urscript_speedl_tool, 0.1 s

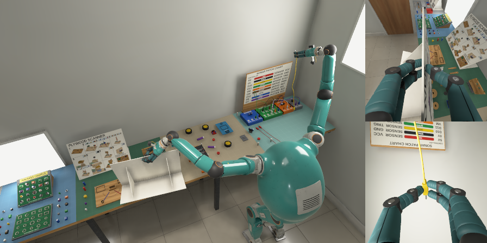R 750 806 1579, -49 41 77, -85 0 -53, 5, tips 0 -13 144, 12 9 146, -12 10 146. L -320 1088 925, -78 61 -12, -16 -2 99, 0, tips 0 5 145, 12 -11 145, -12 -6 145. Base. Camera 2305, -6 66 75, 100 8 0

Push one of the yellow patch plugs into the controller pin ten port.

speedl(in_tool([0.000, 0.000, 0.000, 0.00, 0.00, 0.00]), a=5) # right
rq_move(255) # right
set_thumb([0.000, 0.000, 0.000]) # right
set_index([0.000, 0.000, 0.000]) # right
set_middle([0.000, 0.000, 0.000]) # right
speedl(in_tool([0.000, 0.000, 0.000, 0.00, 0.00, 0.00]), a=5) # left
rq_move(255) # left
set_thumb([0.000, 0.000, 0.000]) # left
set_index([0.000, 0.000, 0.000]) # left
set_middle([0.000, 0.000, 0.000]) # left
set_base([0.001, -0.054, 0.00])
